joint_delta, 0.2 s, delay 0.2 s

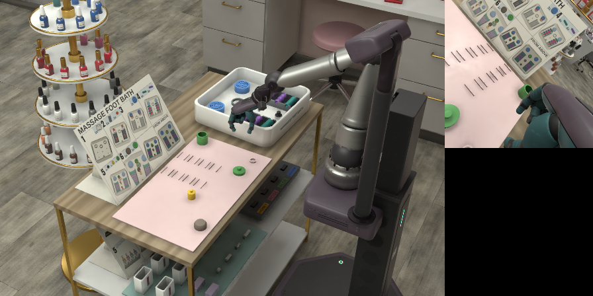R joints 91 16 93 121 -11 25 -12, 464 10 124, 0 0 -100, 95 30 0, 26, tips 15 18 125, 16 75 125, 6 43 74, -10 41 66, -21 39 60. Torso joints 548. Base. Camera -449 1700 1474, 41 -69 -60, -86 -51 0

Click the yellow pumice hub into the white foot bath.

R163424318482425473740501t500500500i500501500m500500499r500500500l500500500
